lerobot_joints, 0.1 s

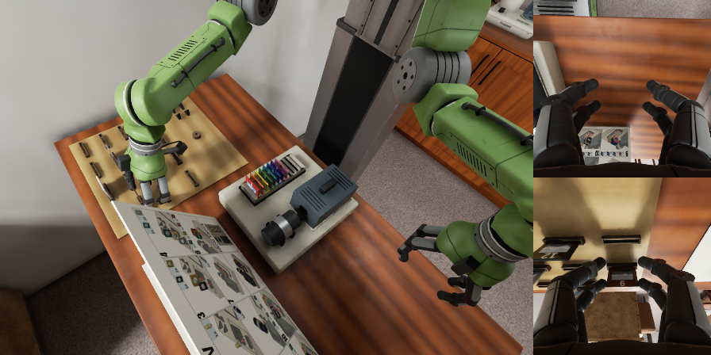R joints -16 9 31 40 16 -75 -52, 597 -69 53, 30 0 -95, -1 100 0, 44, tips 19 -30 147, 18 30 146, -18 32 146, -18 -32 147. L joints 54 -24 36 96 53 -139 -91, 259 444 150, 0 0 -100, 0 100 0, 67, tips 18 41 146, 18 -41 146, -18 -41 146, -18 41 146. Torso joints 807. Base. Camera 600 329 623, -39 -39 -83, -78 62 8
{"right_j1.pos": -16.1, "right_j2.pos": 9.4, "right_j3.pos": 30.8, "right_j4.pos": 39.8, "right_j5.pos": 15.7, "right_j6.pos": -74.5, "right_j7.pos": -51.8, "right_grip.pos": 35, "right_thumb_x.pos": 18.6, "right_thumb_y.pos": -30.2, "right_thumb_z.pos": 146.7, "right_index_x.pos": 18.4, "right_index_y.pos": 30.3, "right_index_z.pos": 146.5, "right_middle_x.pos": -18.4, "right_middle_y.pos": 32.0, "right_middle_z.pos": 146.4, "right_ring_x.pos": -18.4, "right_ring_y.pos": -32.2, "right_ring_z.pos": 146.7, "left_j1.pos": 54.2, "left_j2.pos": -24.0, "left_j3.pos": 36.3, "left_j4.pos": 95.7, "left_j5.pos": 52.9, "left_j6.pos": -138.5, "left_j7.pos": -91.3, "left_grip.pos": 53, "left_thumb_x.pos": 18.5, "left_thumb_y.pos": 41.4, "left_thumb_z.pos": 146.3, "left_index_x.pos": 18.4, "left_index_y.pos": -41.3, "left_index_z.pos": 146.5, "left_middle_x.pos": -18.4, "left_middle_y.pos": -41.2, "left_middle_z.pos": 146.4, "left_ring_x.pos": -18.4, "left_ring_y.pos": 41.2, "left_ring_z.pos": 146.3, "t1.pos": 806.8, "forward.pos": 0.0, "left.pos": 0.0, "turn_left.pos": 0.0}

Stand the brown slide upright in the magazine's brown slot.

{"right_j1.pos": -16.2, "right_j2.pos": 7.1, "right_j3.pos": 34.0, "right_j4.pos": 41.9, "right_j5.pos": 17.0, "right_j6.pos": -78.1, "right_j7.pos": -50.8, "right_grip.pos": 37, "right_thumb_x.pos": 18.6, "right_thumb_y.pos": -30.8, "right_thumb_z.pos": 146.8, "right_index_x.pos": 18.4, "right_index_y.pos": 31.5, "right_index_z.pos": 146.6, "right_middle_x.pos": -18.4, "right_middle_y.pos": 30.8, "right_middle_z.pos": 146.2, "right_ring_x.pos": -18.4, "right_ring_y.pos": -31.3, "right_ring_z.pos": 146.6, "left_j1.pos": 54.3, "left_j2.pos": -24.1, "left_j3.pos": 36.3, "left_j4.pos": 95.7, "left_j5.pos": 52.9, "left_j6.pos": -138.5, "left_j7.pos": -91.3, "left_grip.pos": 53, "left_thumb_x.pos": 18.4, "left_thumb_y.pos": 41.7, "left_thumb_z.pos": 146.4, "left_index_x.pos": 18.4, "left_index_y.pos": -41.8, "left_index_z.pos": 146.5, "left_middle_x.pos": -18.4, "left_middle_y.pos": -41.7, "left_middle_z.pos": 146.5, "left_ring_x.pos": -18.4, "left_ring_y.pos": 41.6, "left_ring_z.pos": 146.3, "t1.pos": 806.8, "forward.pos": 0.0, "left.pos": 0.0, "turn_left.pos": 0.0}
